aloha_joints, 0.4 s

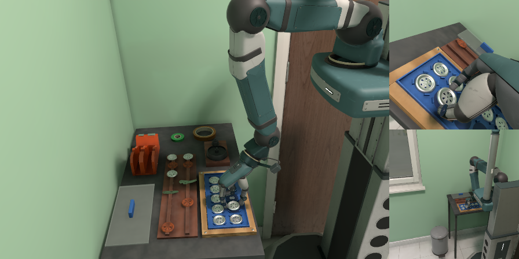R joints -19 73 125 -56 12, 415 147 855, -1 13 -99, 99 16 1, 20, tips 15 20 124, 15 68 126, 7 43 67. Torso joints 858. Base. Camera 510 860 1550, 1 -86 -51, -100 3 -6
[-0.335, 1.271, 2.183, -0.984, 0.216, 0.21, 0.015, 0.020, 0.124, 0.015, 0.068, 0.126, 0.007, 0.043, 0.067, 0.858, 0.000, 0.000, 0.000]

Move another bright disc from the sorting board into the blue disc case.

[-0.335, 1.285, 2.176, -0.991, 0.217, 0.21, 0.015, 0.019, 0.124, 0.015, 0.069, 0.126, 0.007, 0.042, 0.067, 0.858, 0.000, 0.000, 0.000]
